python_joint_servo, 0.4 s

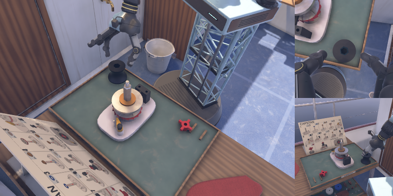R joints 34 36 42 139 34 -12 19, 579 95 120, 37 26 -89, 55 -84 -1, 85, tips 0 -55 176, 30 123 158, 0 53 178, -30 125 157. Torso joints 585. Camera 820 709 699, -34 -51 -79, -88 47 7
arm.servo_j([0.591, 0.621, 0.729, 2.430, 0.601, -0.211, 0.335])
arm.gripper.move(0.085)
arm.move_thumb(0.000, -0.055, 0.176)
arm.move_index(0.030, 0.123, 0.158)
arm.move_middle(0.000, 0.053, 0.178)
arm.move_ring(-0.030, 0.125, 0.157)
torso.move(0.585)

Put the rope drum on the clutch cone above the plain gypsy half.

arm.servo_j([0.498, 0.611, 0.646, 2.406, 0.641, -0.187, 0.325])
arm.move_index(0.030, 0.125, 0.157)
arm.move_ring(-0.030, 0.124, 0.157)
